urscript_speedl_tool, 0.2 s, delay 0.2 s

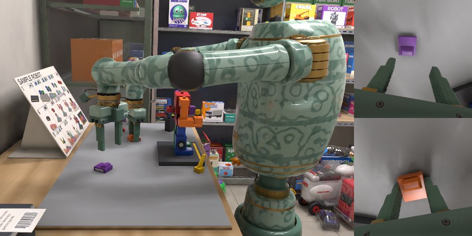R -151 391 1180, 0 100 0, -51 0 86, 38. L -187 321 896, 2 100 0, 57 -1 82, 58. Base. Camera 416, 1 25 97, 100 -5 0

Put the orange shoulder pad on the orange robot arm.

speedl(in_tool([0.000, 0.000, 0.000, 0.00, 0.00, 0.00]), a=5) # right
rq_move(191) # right
speedl(in_tool([0.010, -0.009, 0.042, 0.00, 0.00, -0.09]), a=5) # left
rq_move(120) # left
set_base([0.000, 0.000, 0.00])
